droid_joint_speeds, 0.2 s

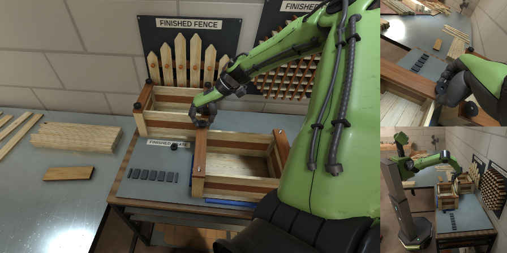R joints -43 124 94 38 94, 466 -347 1045, -14 13 -98, 67 74 0, 23, tips 15 26 124, 24 65 125, 5 64 125, -10 43 56. Torso joints 762. Base. Head -35 47. Camera 115 -47 1517, 56 -39 -73, -58 -82 0

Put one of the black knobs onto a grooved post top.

[0.00, -0.01, 0.00, 0.00, 0.00, 0.74, -0.015, -0.070, 0.015, 0.004, 0.039, 0.008, -0.001, 0.027, 0.007, 0.000, 0.000, 0.000, 0.000, 0.000, 0.000, 0.00, 0.00, 0.00]
